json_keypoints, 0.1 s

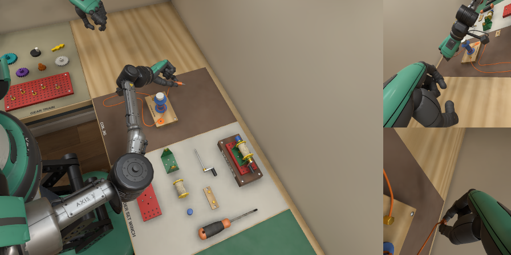R 588 178 65, 69 -36 -62, 46 89 -1, 0, tips 16 39 124, 16 59 125, 7 45 63, -10 43 56, -22 42 51. L 396 431 171, 15 -22 -97, -57 78 -26, 14, tips 18 -27 106, 17 -67 107, 6 -44 74, -10 -40 66, -22 -40 59. Base. Camera 331 -373 785, 27 42 -87, 89 -45 6
{"right": {"points": [504.7, 221.8, 139.7, 583.1, 169.3, 64.9, 592.2, 187.0, 64.6], "thumb": [15.7, 39.5, 124.0], "index": [15.6, 59.4, 125.1], "middle": [6.8, 45.4, 62.9], "ring": [-10.2, 42.9, 55.5], "little": [-21.8, 41.5, 50.8]}, "left": {"points": [378.6, 457.3, 286.8, 386.3, 444.6, 166.5, 405.7, 418.3, 175.3], "thumb": [17.7, -26.8, 106.2], "index": [17.3, -67.3, 107.4], "middle": [6.5, -43.8, 74.5], "ring": [-9.8, -40.3, 65.9], "little": [-21.6, -39.5, 59.0]}, "base": [0.0, 0.0, 0.000]}

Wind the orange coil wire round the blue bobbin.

{"right": {"points": [453.6, 253.8, 136.1, 536.8, 199.1, 68.4, 545.9, 216.8, 68.3], "thumb": [18.0, 65.0, 112.6], "index": [21.3, 32.3, 112.4], "middle": [6.8, 45.5, 63.0], "ring": [-10.3, 43.1, 55.2], "little": [-21.4, 41.5, 50.9]}, "left": {"points": [378.6, 457.2, 286.6, 386.3, 444.4, 166.4, 405.7, 418.1, 175.1], "thumb": [17.2, -26.5, 106.9], "index": [17.2, -67.3, 107.3], "middle": [6.5, -43.9, 73.8], "ring": [-9.8, -40.4, 66.4], "little": [-20.8, -39.6, 59.1]}, "base": [0.0, 0.1, 0.000]}
